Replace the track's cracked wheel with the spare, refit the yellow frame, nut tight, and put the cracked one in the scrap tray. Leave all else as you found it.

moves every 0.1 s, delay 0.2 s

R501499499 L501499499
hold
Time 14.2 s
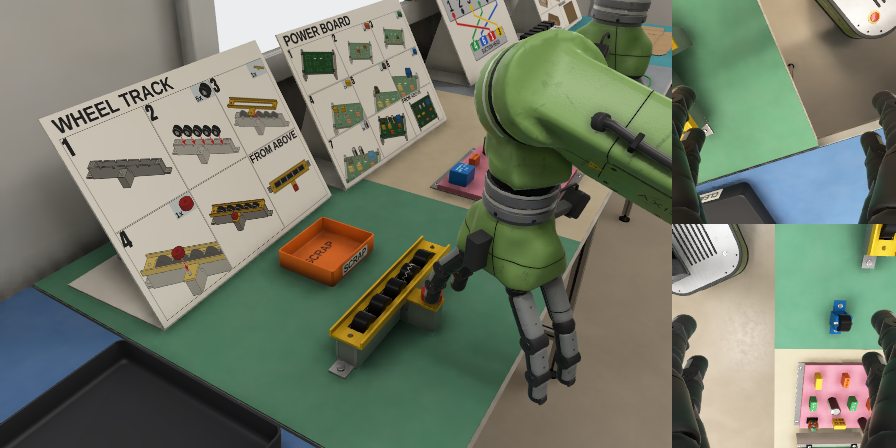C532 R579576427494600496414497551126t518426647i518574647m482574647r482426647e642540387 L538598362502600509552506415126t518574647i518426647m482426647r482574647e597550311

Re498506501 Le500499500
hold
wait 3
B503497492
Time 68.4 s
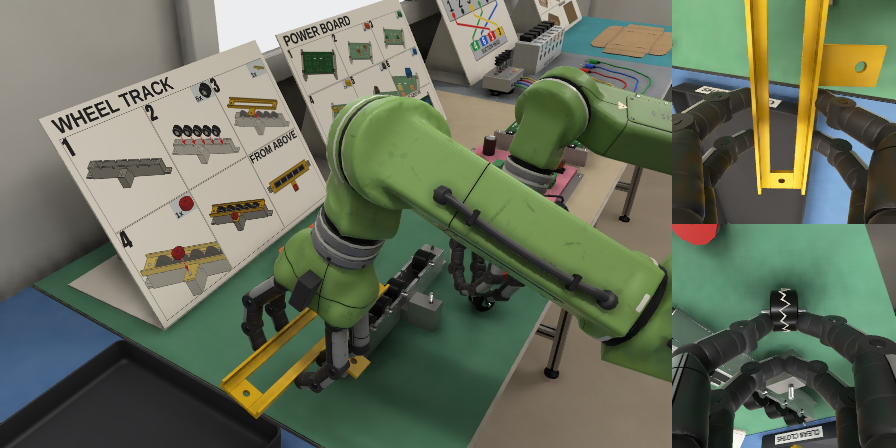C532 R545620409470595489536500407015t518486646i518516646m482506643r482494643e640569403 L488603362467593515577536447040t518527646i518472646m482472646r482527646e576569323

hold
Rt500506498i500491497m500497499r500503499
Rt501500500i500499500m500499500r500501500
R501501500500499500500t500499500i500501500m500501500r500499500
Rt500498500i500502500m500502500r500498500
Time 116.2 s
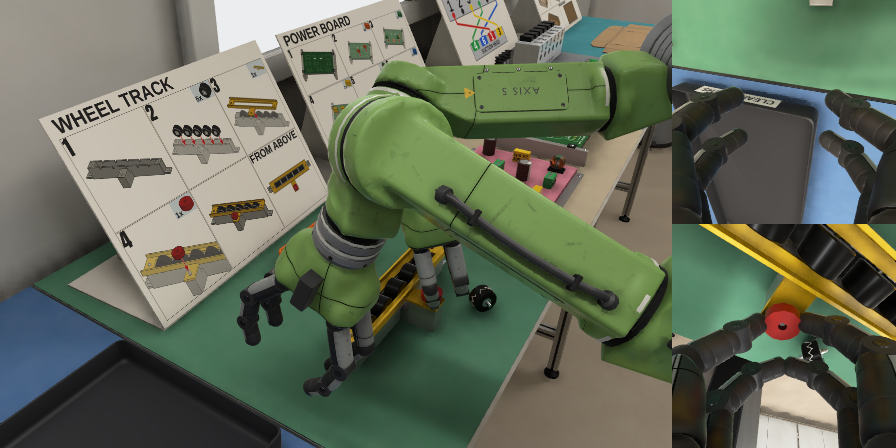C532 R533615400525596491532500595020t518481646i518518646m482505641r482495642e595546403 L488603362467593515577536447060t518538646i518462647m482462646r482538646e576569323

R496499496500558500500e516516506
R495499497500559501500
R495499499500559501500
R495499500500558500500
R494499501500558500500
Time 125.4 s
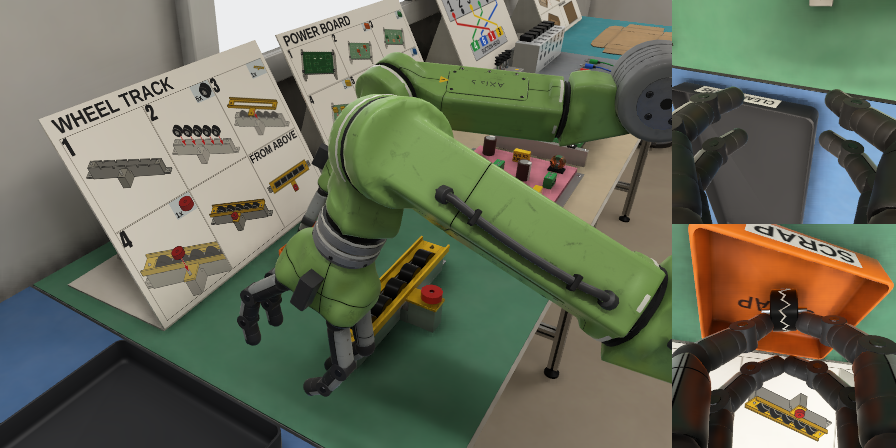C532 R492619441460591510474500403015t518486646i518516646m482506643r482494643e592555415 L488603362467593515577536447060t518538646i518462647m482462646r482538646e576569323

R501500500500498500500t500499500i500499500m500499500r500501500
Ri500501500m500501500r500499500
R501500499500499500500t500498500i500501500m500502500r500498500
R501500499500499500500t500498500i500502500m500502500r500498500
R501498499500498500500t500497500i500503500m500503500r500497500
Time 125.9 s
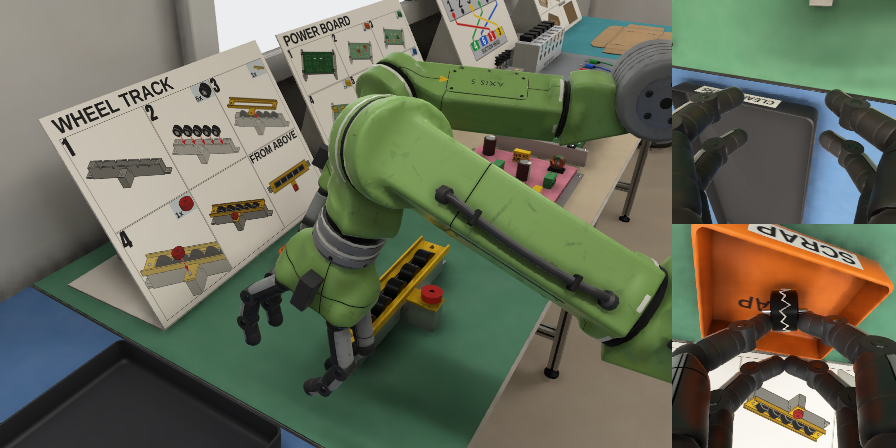C532 R492619441460591509476500403018t518484647i518518646m482507643r482492643e592555415 L488604362467593515577536447060t518538646i518462647m482462646r482538646e576569323

R501497500t500492500i500510500m500512502r500488502
R501495500t500487500i500514500m500520503r500481503
R501489500t500487500i500513500m500521503r500480503
R501481499i500507500r500485502
R503470499m500508501
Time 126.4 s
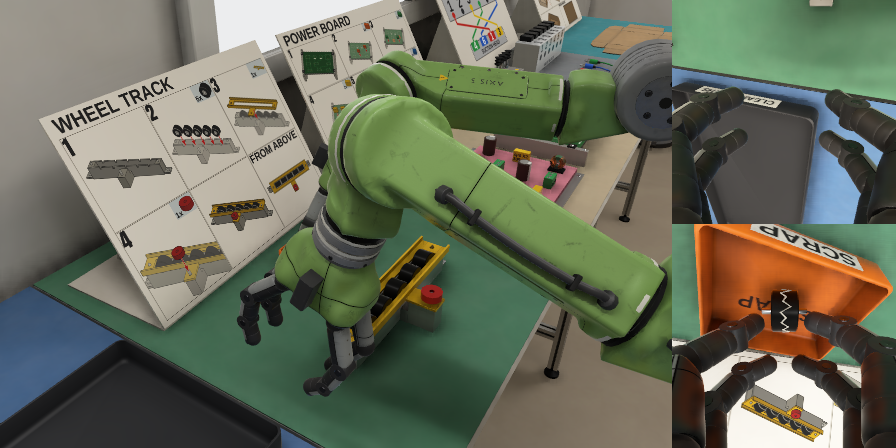C532 R492618441460591509478500402039t518473647i518528646m482521645r482479645e592555415 L488604362467593515577536447060t518538646i518462647m482462646r482538646e576569323

R506461499m500504500r500496500
R514457497m500502500r500498500
R522459494
R531466492
R536473491
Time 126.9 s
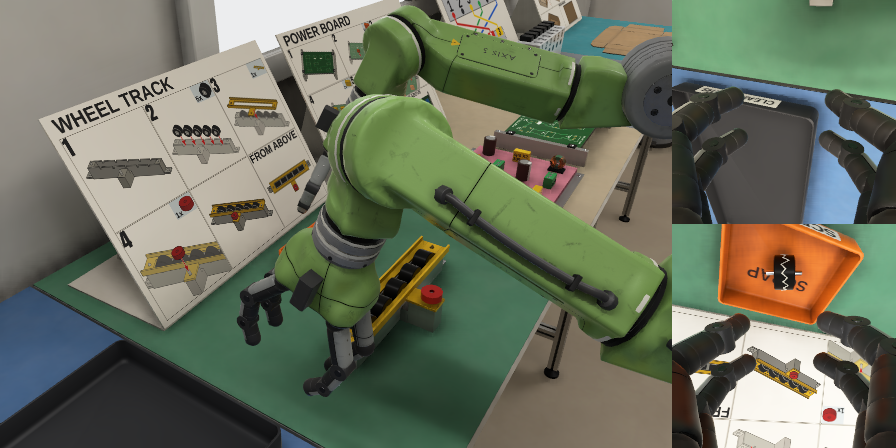C532 R497598440459591509478500402049t518467647i518533646m482532646r482468646e597555414 L488604362467593515577536447060t518538646i518462647m482462646r482538646e576569323

R534481491
R526486493
R514493496
R505498499
hold
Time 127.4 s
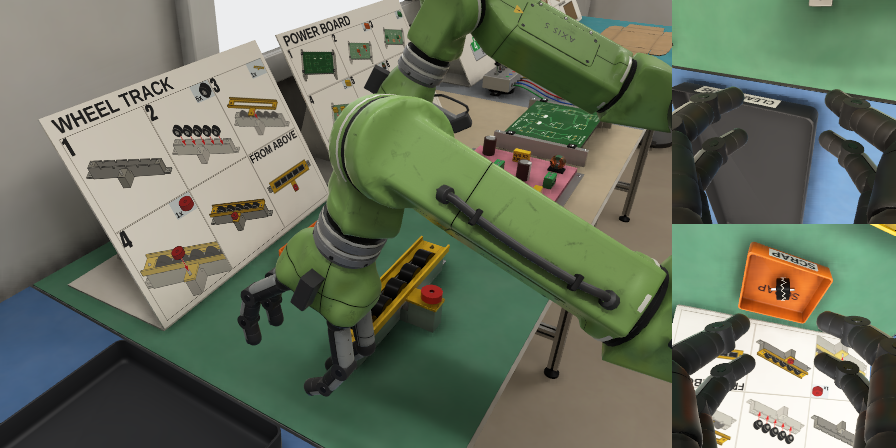C532 R511589436459591509478500402049t518467647i518533646m482533646r482468646e607558411 L488603362467593515577536447060t518538646i518462647m482462646r482538646e576569323

hold
hold
hold
hold
hold
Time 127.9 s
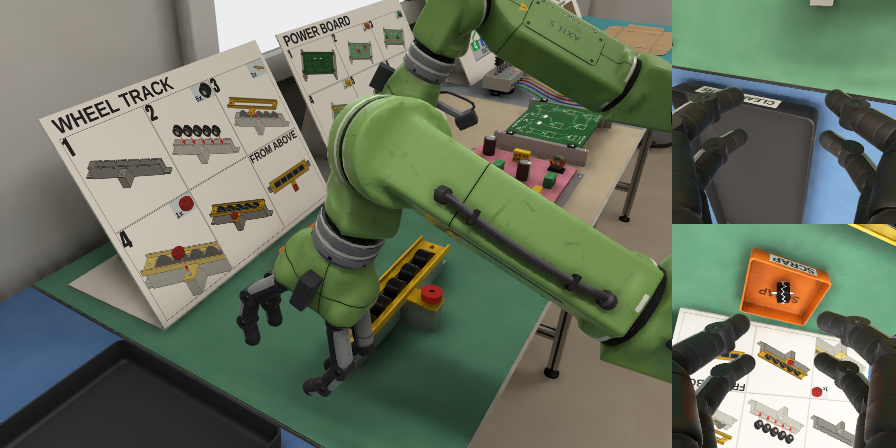C532 R511589436460591509478500402049t518467647i518533646m482533646r482468646e607558411 L488604362467593515577536447060t518538646i518462647m482462646r482538646e576569323

hold
hold
hold
hold
hold
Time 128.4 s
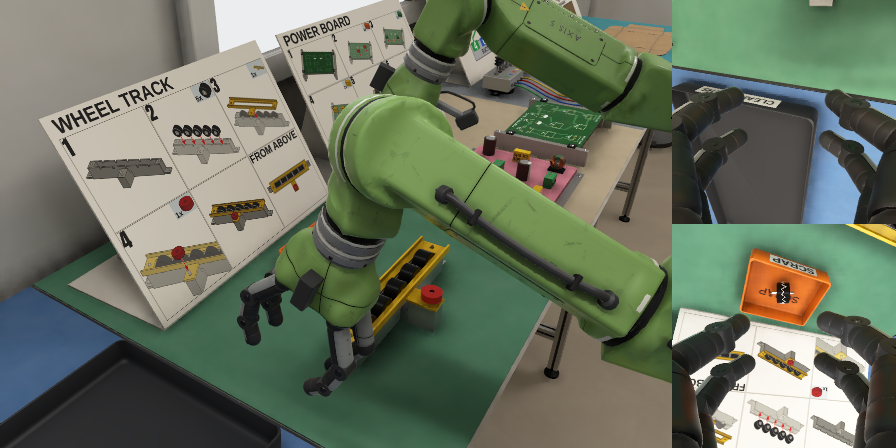C532 R511589436460591509478500402049t518467647i518533646m482533646r482468646e607558411 L488604362467593515577536447060t518538646i518462647m482462646r482538646e576569323

hold
hold
hold
hold
hold
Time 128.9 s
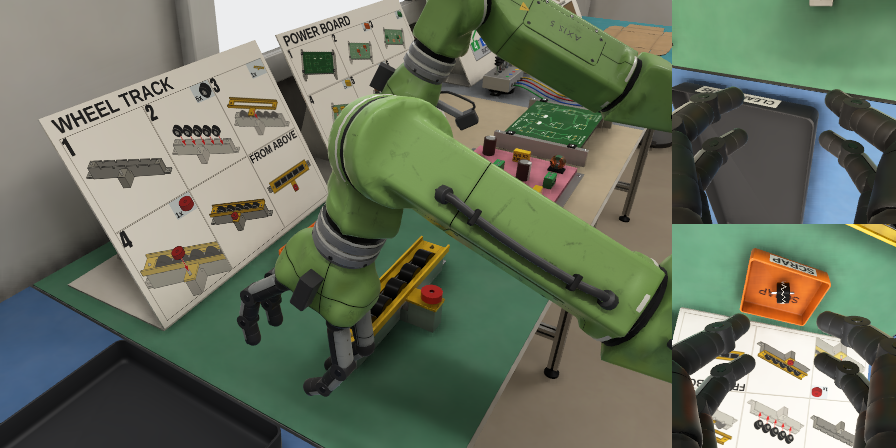C532 R511589436460591509478500402049t518467647i518533646m482533646r482468646e607558411 L488603362467593515577536447060t518538646i518462647m482462646r482538646e576569323

done
